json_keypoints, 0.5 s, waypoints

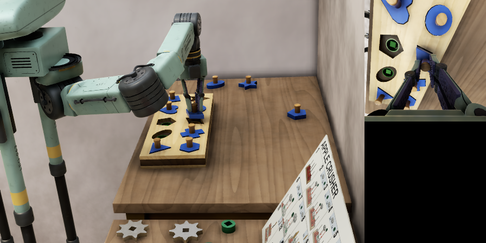R 572 148 94, 1 0 -100, 92 39 1, 17. Base. Camera 830 -1421 751, -17 90 -41, 99 15 -8
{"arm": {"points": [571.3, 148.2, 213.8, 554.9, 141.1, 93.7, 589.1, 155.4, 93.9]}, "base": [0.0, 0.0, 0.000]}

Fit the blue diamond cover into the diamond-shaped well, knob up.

{"arm": {"points": [570.6, 147.7, 206.0, 561.6, 143.4, 86.0, 580.0, 151.4, 86.0]}, "base": [-0.2, -0.1, 0.000]}
